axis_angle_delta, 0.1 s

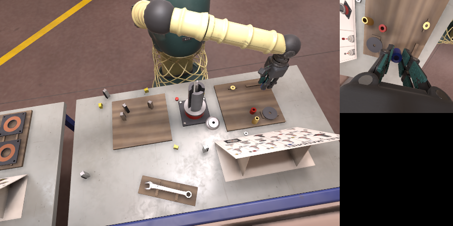R 657 262 163, 1 0 -100, -100 7 -1, 24. Base. Camera 1122 -253 993, -45 4 -89, 22 97 -6

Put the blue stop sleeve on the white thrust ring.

position: -0.2 -5.7 3.4; rotation: -0.76 0.65 0.00 0.6; gripper: 2.0
base: 0.0 0.0 0.0
